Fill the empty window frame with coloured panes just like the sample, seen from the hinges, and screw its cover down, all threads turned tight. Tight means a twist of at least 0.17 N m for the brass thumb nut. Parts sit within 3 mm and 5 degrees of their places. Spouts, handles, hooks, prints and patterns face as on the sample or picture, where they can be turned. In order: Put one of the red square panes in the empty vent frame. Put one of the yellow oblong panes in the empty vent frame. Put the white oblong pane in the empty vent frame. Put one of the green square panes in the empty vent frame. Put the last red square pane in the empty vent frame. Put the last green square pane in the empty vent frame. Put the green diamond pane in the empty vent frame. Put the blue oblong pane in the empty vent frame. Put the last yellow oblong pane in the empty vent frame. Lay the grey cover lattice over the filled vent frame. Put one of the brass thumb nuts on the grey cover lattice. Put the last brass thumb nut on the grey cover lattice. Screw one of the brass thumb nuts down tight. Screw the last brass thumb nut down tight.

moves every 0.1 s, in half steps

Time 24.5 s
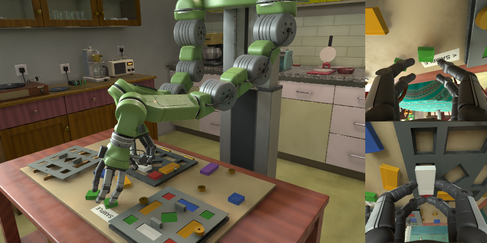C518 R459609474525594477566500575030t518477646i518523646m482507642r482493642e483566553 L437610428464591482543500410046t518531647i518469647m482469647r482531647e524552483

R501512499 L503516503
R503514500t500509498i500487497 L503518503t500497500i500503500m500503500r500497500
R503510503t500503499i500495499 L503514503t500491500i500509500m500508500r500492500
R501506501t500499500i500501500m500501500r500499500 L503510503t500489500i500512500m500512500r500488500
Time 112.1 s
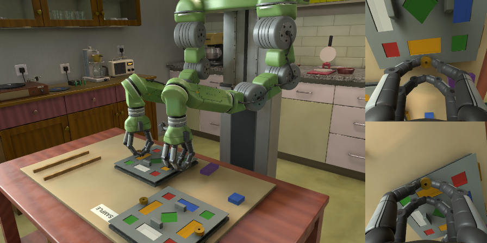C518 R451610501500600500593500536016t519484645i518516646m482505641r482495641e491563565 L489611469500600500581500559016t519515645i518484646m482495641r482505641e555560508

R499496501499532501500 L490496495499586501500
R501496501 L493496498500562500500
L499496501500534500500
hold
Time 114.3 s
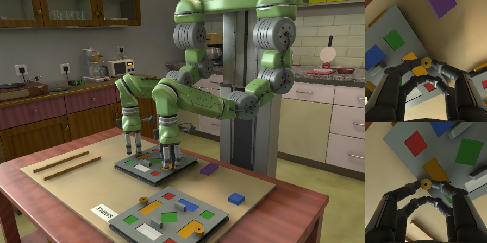C518 R445611504500600500524500403016t518484645i518516646m482505641r482495641e490555567 L482611472500600500525500403016t518516645i518484646m482495641r482505641e549568506

hold
R504496504500522500500 L503496506500518500500
R503496509500548500500 L503496509499540499500
R504496513500576500500 L504496513499564499500
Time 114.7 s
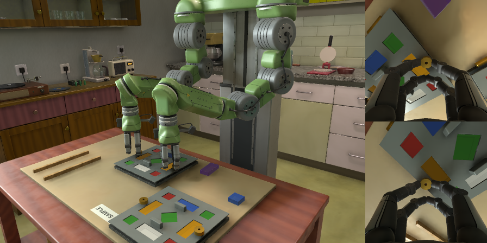C518 R445610505500600500507500400016t518484645i518516646m482505641r482495641e491554568 L482611473500600500511500401016t518516645i518484646m482495641r482505641e549569507

R507496516500596500500 L505496514500582500500
R509496516500606500500 L508496517500592500500
R512496516499608501500 L509496516499594499500e505500506
R515496513497610500500e505494509 L512496513499594499500e508494506
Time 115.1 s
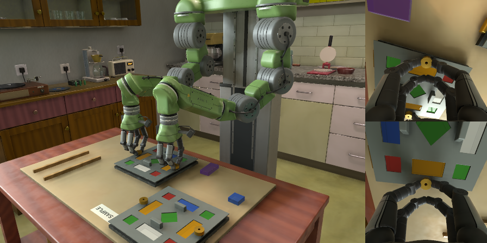C518 R446610508499600500437500422016t518484645i518516646m482505641r482495641e492551571 L482611476500600500449500414015t518516645i518484646m482495641r482505641e549570508

R517496512499606499500e504500504 L514496512500590500500e508496506
R515496508500586500500 L514496509500574500500
R513496502500560500500 L511496506500554500500i499544470
R508496500500532500500e499554499 L508496503499528499500i499544470e504492502
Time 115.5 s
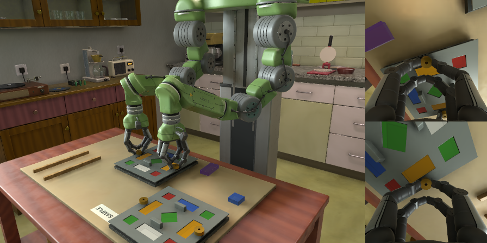C518 R448611510500600500403500475016t518485645i518516646m482505641r482495641e494552572 L484611477499600500411500454015t518516645i518484646m482495641r482505641e551571509

R504496502499512501500 Li499544470
L504496502500500500500i499544470
R503496500 Li499544470
Li498544470
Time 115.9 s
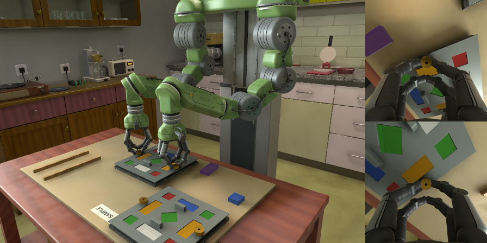C518 R449611510499600500402499480016t518485645i518516646m482505641r482495641e494558572 L484611477500600500409500458015t518516645i518484646m482495641r482505641e552570509

Li498544470
R506496500499510499500 L506496500499510499500i498544470
R508496500499530499500 L508496503499526499500i498544470
R511496500500554500500 L511496503499550501500t501468482i498544470e507500502
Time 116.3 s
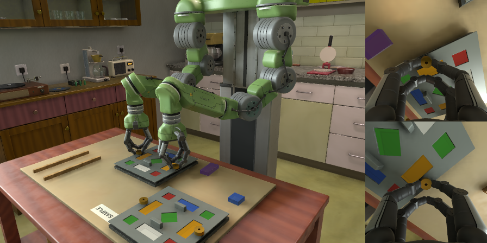C518 R449611510500600500401500490016t518485645i518516646m482505641r482495641e494558572 L485611478500600500406500466015t518516645i518484646m482495641r482505641e552570509

R516496499500576500500 L516496502499572501500i498544470
R517496498499590501500 L517496501500584500500i498544470
R517496495499596501500 L517496498499588499500i498544471
R513496493499586499500 L516496496500580500500t499468482i498544471
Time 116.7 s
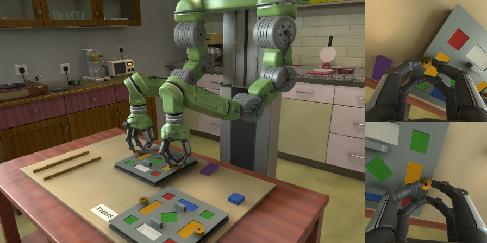C518 R452611509499600500413499550016t518485645i518516646m482505641r482495641e495554573 L487611478500600500403500524015t520516646i518484646m482495641r482505641e554572510

R510496493499568499500 L513496496500562500500i498544470
R507496496499542501500 L509496497499538501500i498544470
R504496499499518501500 L504496499499518501500i498544470
Li498544470
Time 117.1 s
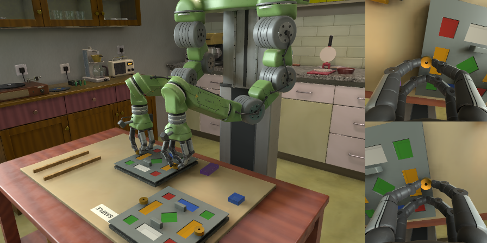C518 R453611508500600500435500576016t518485645i518516646m482505641r482495641e495553573 L489611477500600500416500554016t519516646i518484646m482495641r482505641e554573510

R501496501500500500500 Li499544470
Li499544470
Li498544470
Li498544470
Li498544470
R503494500 Li498544470
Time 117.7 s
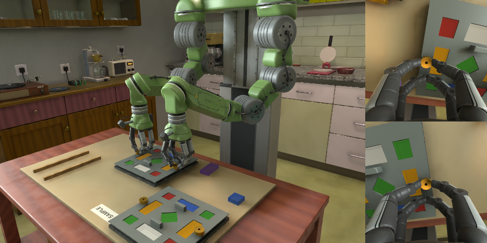C518 R453611508500600500435500576016t518484645i518516646m482505641r482495641e495553573 L489611477500600500416500554016t519516646i518484646m482495641r482505641e554573510

R503492500 Li498544470
Li498544470
Li498544470
Li498544470
Rt500524488i499464479m500475485r500524485 Lt500475487i499535480m500524485r500476485
R501494501499496501500t500509497i500486495m500491496r500509496e500508500 L501496501500496500500t500491497i499513495m500509496r500491496
